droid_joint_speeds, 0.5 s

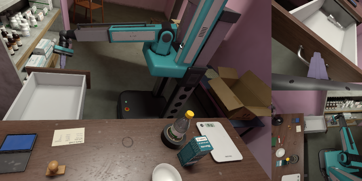R joints 14 75 225 48 -91 40, 750 26 106, 0 76 -65, 87 32 38, 0. Torso joints 536. Camera 471 927 796, -24 -70 -67, -97 15 19

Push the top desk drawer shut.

[-0.17, -0.01, -0.022, 0.04, 0.13, 0.10, 1.00, 0.000]
